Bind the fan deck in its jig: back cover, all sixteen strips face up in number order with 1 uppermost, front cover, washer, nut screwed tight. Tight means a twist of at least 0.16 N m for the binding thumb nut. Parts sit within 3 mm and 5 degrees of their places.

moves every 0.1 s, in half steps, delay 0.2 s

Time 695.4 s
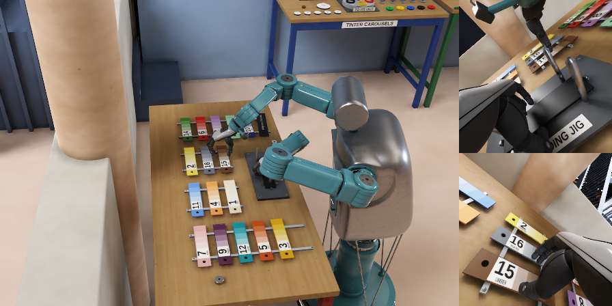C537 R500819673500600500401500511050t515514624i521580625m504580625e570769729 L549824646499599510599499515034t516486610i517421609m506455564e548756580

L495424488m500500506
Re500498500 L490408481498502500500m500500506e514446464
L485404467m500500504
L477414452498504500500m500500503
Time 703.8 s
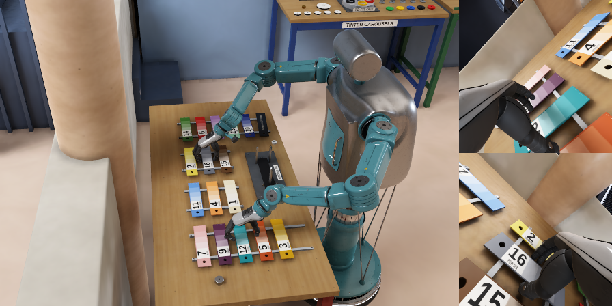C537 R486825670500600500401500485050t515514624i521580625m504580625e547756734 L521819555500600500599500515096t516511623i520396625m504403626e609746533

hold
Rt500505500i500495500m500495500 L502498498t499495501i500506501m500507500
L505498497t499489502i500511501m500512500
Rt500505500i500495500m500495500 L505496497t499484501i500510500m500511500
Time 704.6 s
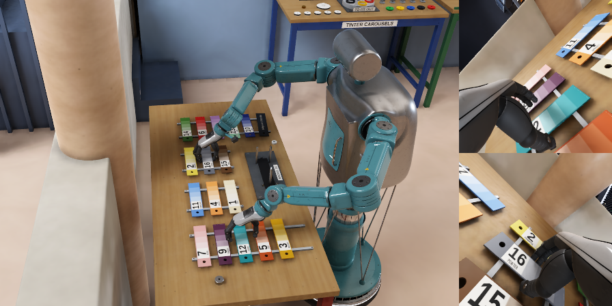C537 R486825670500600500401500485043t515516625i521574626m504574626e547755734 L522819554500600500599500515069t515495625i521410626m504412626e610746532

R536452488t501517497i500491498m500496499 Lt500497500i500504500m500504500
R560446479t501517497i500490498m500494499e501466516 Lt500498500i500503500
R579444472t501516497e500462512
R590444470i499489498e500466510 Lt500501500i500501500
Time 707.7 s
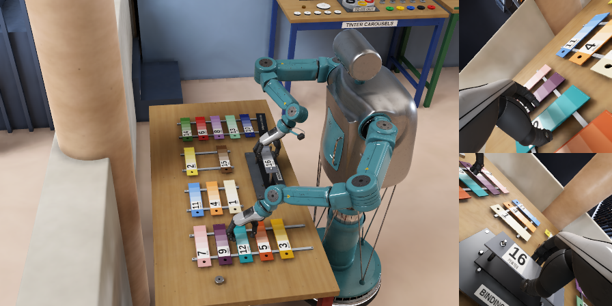C537 R548805649499600501401500485040t515519624i521574625m504574625e545745719 L522819554500600500599500515051t515486625i521420625m504420625e610745533

R500550500e501520496
R502554500
R500552500
R500544500
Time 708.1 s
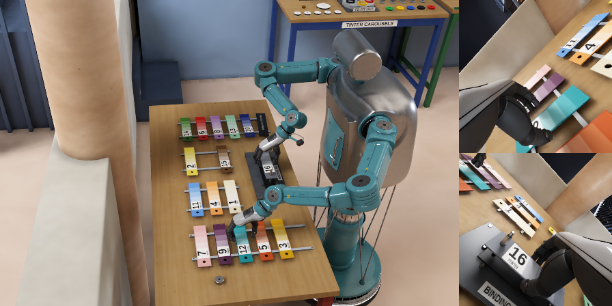C537 R548814649500600501401500485040t515519624i521574625m504574625e545750718 L522819554500600500599500515051t515486625i521420625m504420625e610746533

R500532500
R500518500
hold
hold
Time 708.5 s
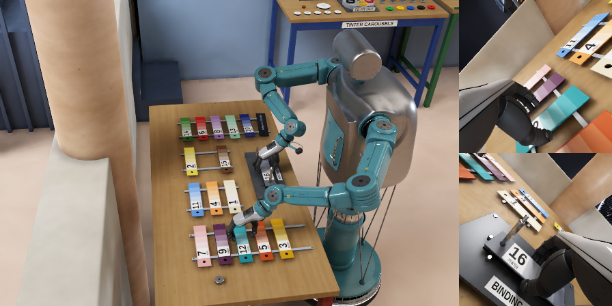C537 R548823649500600501401500485040t515519624i521574625m504574625e546755717 L522819554500600500599500515051t515486625i521420625m504420625e610745532

R500502502502500500500t501512498i500492499m500496499
Rt500504500i500497500m500498500
R500500500t500499500i500501500m500501500
Rt500499500i500501500m500501500
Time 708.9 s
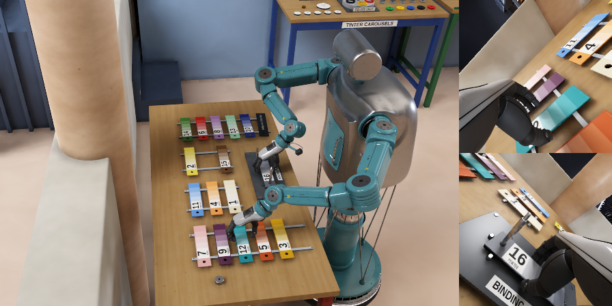C537 R548823649499600501401500485040t515519624i521574625m504575625e546755717 L522819554500600500599500515051t515486625i521420625m504420625e610746532

Rt500498500i500502500m500502500
Rt500498500i500502500m500503500
Rt500496500i500504500m500504500
hold
Rt500496500
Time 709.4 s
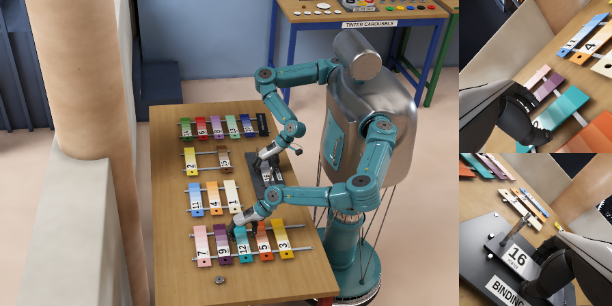C537 R548823649499600502401500485047t515516624i521577625m504578626e546755717 L522819554500600500599500515051t515486625i521420625m504420625e610746532

hold
R500498500t500499500
R500484500t500501500
R498466502
R489446506e495462515
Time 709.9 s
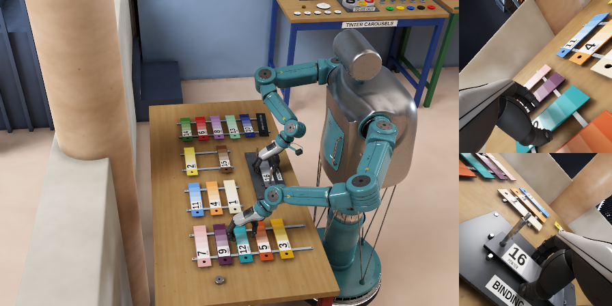C537 R548822649499600502401500485052t515513624i521579625m504580626e546754717 L522819554500600500599500515051t515486625i521420625m504420625e610746532

R480428511e494450525
R469414517e496442536
R454414523e498444550
R431436536498500500500e506458564
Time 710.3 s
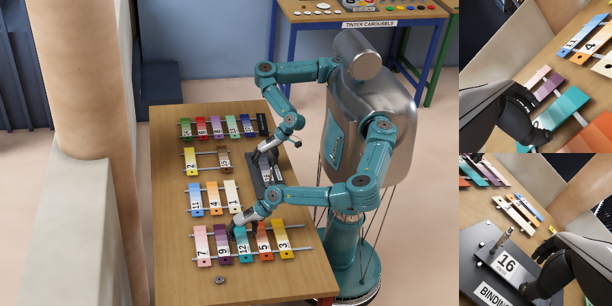C537 R545810650499600501401500484051t515513624i521579625m504580626e545745722 L522819554500600500599500515051t515486625i521420625m504420625e610746533

R416466545e509476572
R405488552
R403506551
R409530548500500500500
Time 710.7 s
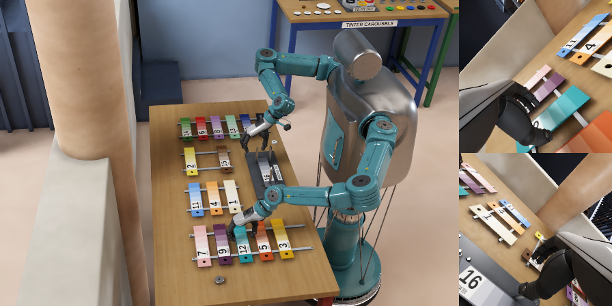C537 R528798660500600501401500485051t515513624i521579625m504580626e547739736 L522819554500600500599500515051t515486625i521420625m504420625e610746532

R422556544
R433576538e507536521
R442580531498500500500e504536511
R456566523
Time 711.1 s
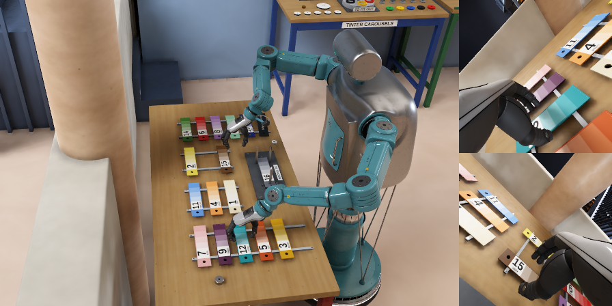C537 R512806668500600501401501485051t515513624i521579625m504580626e548745743 L522819554500600500599500515051t515486625i521420625m504420625e610745532

R471546516
R487524508500500502500
hold
hold
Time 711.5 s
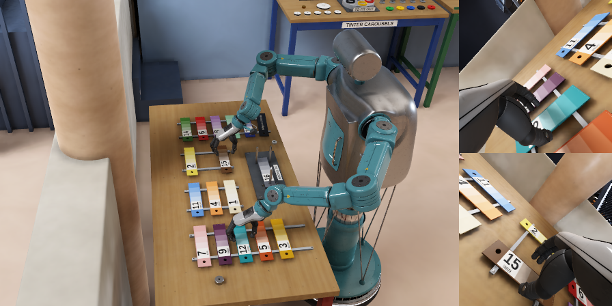C537 R504819673501600500401501484051t515513624i521579625m504580626e549750744 L522819554500600500599500515051t515486625i521420625m504420625e610746532

hold
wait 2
R500500498
hold
R500500498
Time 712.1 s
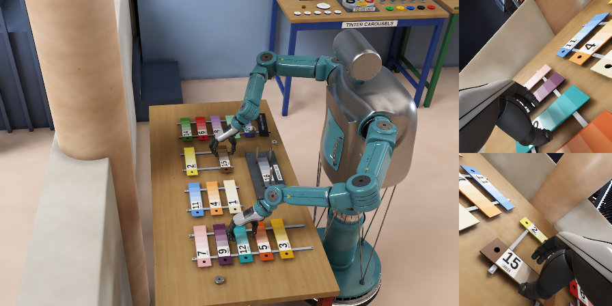C537 R503819673500600500401500484051t515513624i521579625m504580626e549750744 L522819554500600500599500515051t515486625i521420625m504420625e610746532

hold
hold
R500514500
R500526500
R500532500
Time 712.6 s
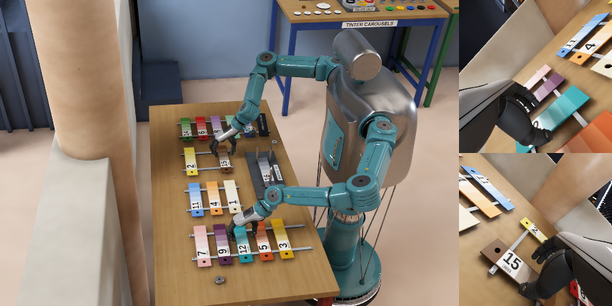C537 R504820672500600500401500484051t515513624i521579625m504580626e549751744 L522819554500600500599500515051t515486625i521420625m504420625e610746532

R500528500
R502518500
hold
R500500500
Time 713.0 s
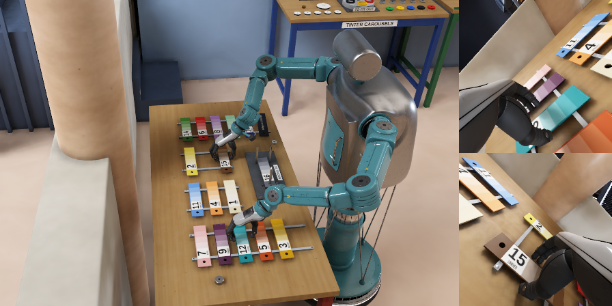C537 R504826672500600500401500484051t515513624i521579625m504580626e549754743 L522819554500600500599500515051t515486625i521420625m504420625e610746532

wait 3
Rt500505500i500495500m500495500
hold
Rt500505500i500495500m500495500
Rt500504500i500495500m500495500
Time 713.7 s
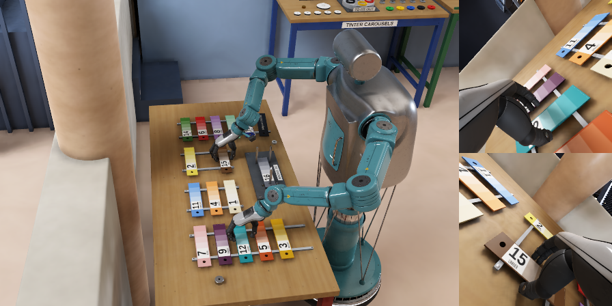C537 R504825672500600500401500484044t515517625i521575625m504576626e549754743 L522819554500600500599500515051t515486625i521420625m504420625e610746532

Rt500499500i501500500m500498500
Rt500506499i500497499m500498499
Rt501513498i500494499m500497499
Rt501517497i499491498m500496498
Rm500495498
Rt501516497i500489498m500493498
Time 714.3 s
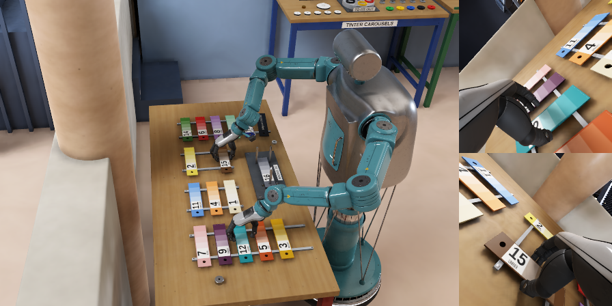C537 R504825672500600500401500484040t515519624i521574625m504574625e549754743 L522819554500600500599500515051t515486625i521420625m504420625e610746532

R500490500
R500474500
R509456495e498472502
R527442486e498464502
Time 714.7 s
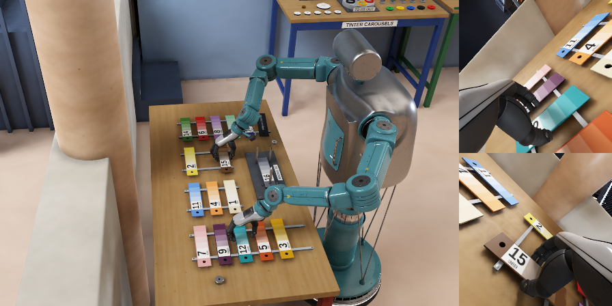C537 R504822672500600500401500484040t515519624i522573625m504574625e549753744 L522819554500600500599500515051t515486625i521420625m504420625e610746532

R544430477e496462497
R558422469e495460491
R569420462e493458481
R575424459e492460472
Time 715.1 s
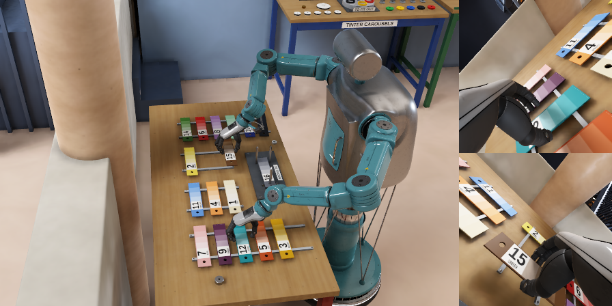C537 R514807667500600500401500484040t515518624i522573625m504574625e548745743 L522819554500600500599500515051t515486625i521420625m504420625e610745533

R582442454e491468458
R591464450e489480444
R598486447e488492433
R600500447e490500425
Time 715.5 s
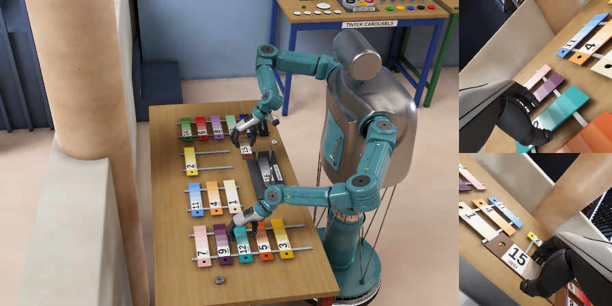C537 R529797659500600500401500484040t515518624i522573625m504574625e546738735 L522819554500600500599500515051t515486625i521420625m504420625e610746532

R584510455
R557518471
R529516484
R511510494
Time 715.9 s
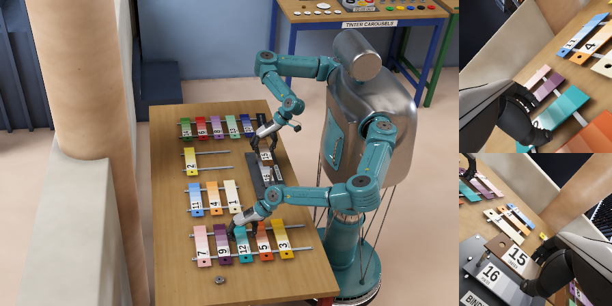C537 R547798649500600500401500485040t515518624i522573625m504574625e545740721 L522819554500600500599500515051t515486625i521420625m504420625e610746532

hold
hold
hold
hold
R500506500
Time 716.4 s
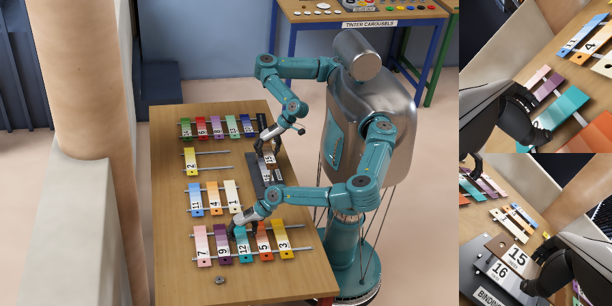C537 R548799649500600500401500484040t515518624i522573625m504574625e545741720 L522819554500600500599500515051t515486625i521420625m504420625e610746532

R500512500
R500516500
R498516500
R500516500
R500514500
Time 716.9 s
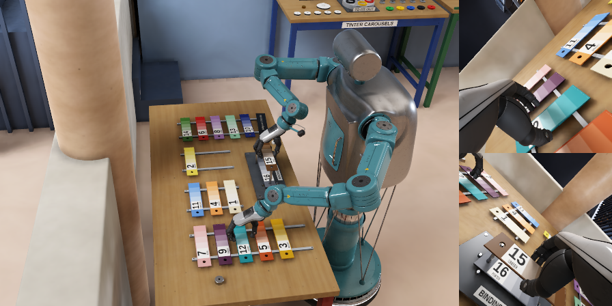C537 R548802649500600500401500484040t515518624i522573625m504574625e545743720 L522819554500600500599500515051t515486625i521420625m504420625e610746532

R500508500i499490498m501495499
hold
R500500500
hold
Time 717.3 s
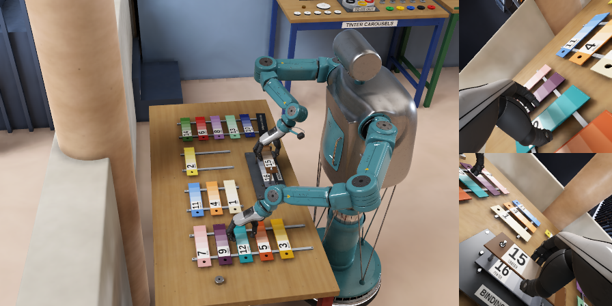C537 R548804649500600500401500484040t515519624i521573625m504574625e545744719 L522819554500600500599500515051t515486625i521420625m504420625e610746532

R500502500
R500514500
R500530500
R500542500
R500550500e503524496
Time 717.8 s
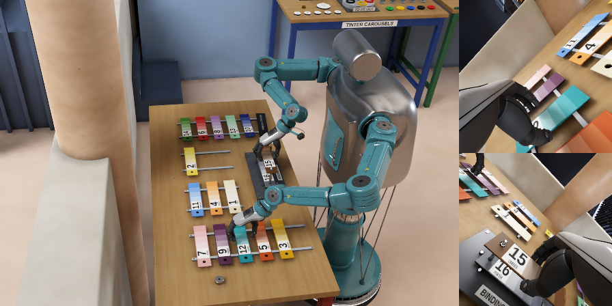C537 R548806649500600500401500484040t515519624i521573625m505574625e545746719 L522819554500600500599500515051t515486625i521420625m504420625e610746532

R500554500e503524496
R500552500
R500540500
R500526500
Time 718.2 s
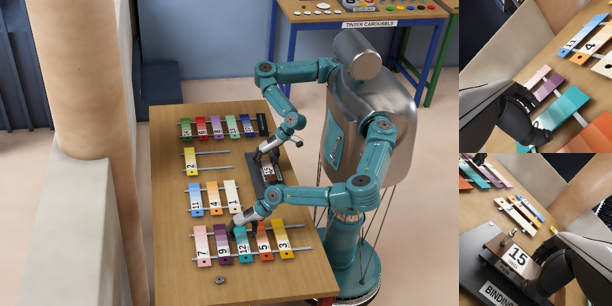C537 R548817649500600500401500484040t515519624i521573625m505574625e546752718 L522819554500600500599500515051t515486625i521420625m504420625e610745533

R500514500
hold
R500500500
hold
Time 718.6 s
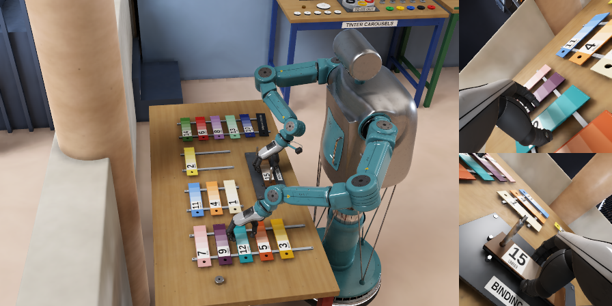C537 R548822649500600500401500484040t515519624i521573625m505574625e546754718 L522819554500600500599500515051t515486625i521420625m504420625e610745533

Rt501512498i500492499m500496499
Rt500504500i500497500m500499500
Rt500499500i500501500m500501500
Rt500499500i500501500m500501500
Rt500498500i500502500m500502500
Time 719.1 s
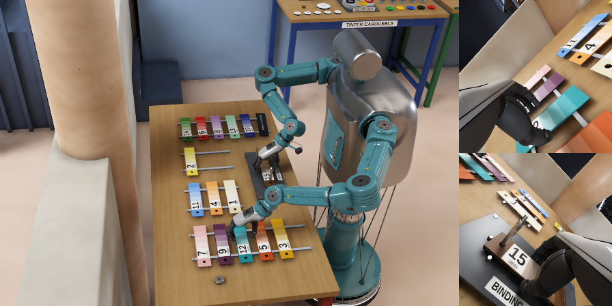C537 R548822649500600500401500484042t515517625i521574625m505575625e546754718 L522819554500600500599500515051t515486625i521420625m504420625e610745533

Rt500498500i500502500m500503500
Rt500496500i500504500m500504500
Rt500498500
hold
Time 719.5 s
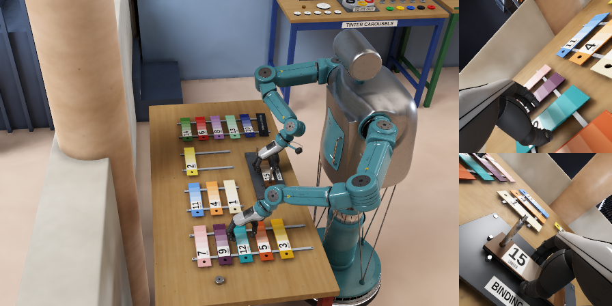C537 R548822649500600500401500484048t515515625i521577625m505578625e546754718 L522819554500600500599500515051t515486625i521420625m504420625e610745533

hold
R500496500
R500484500
R498466502
R491444509e495462515
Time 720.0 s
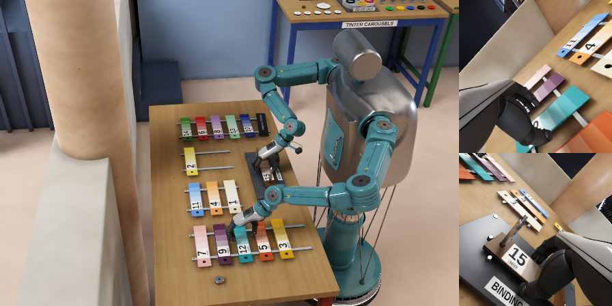C537 R548820649500600500401500484051t515514625i521579625m505580625e546753718 L522819554500600500599500515051t515486625i521420625m504420625e610745533

R483428516e496448528
R470416525e497442546
R457416538e503446559
R439442553e508462578
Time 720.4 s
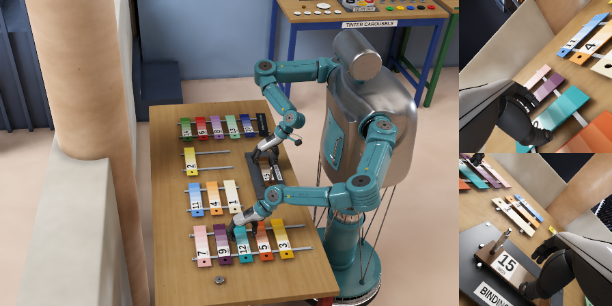C537 R544806652500600500401500484051t515514625i521579625m505580625e545744724 L522819554500600500599500515051t515486625i521420625m504420625e610745533

R425472565e515478585
R418492572e520492588
R415498573e525498585
R415504575e526504575
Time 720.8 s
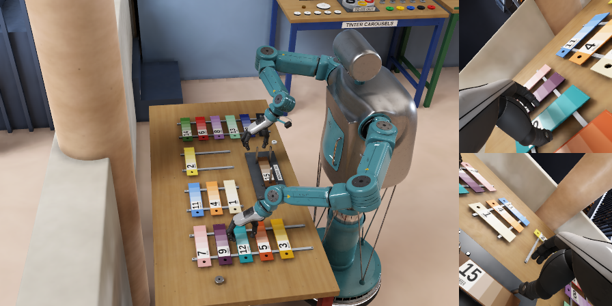C537 R529798665500600500401500484051t515514625i521579625m505580625e548738741 L522819554500600500599500515051t515486625i521420625m504420625e610746532

R415512575e526506567
R415520573
R418524570
R420528570
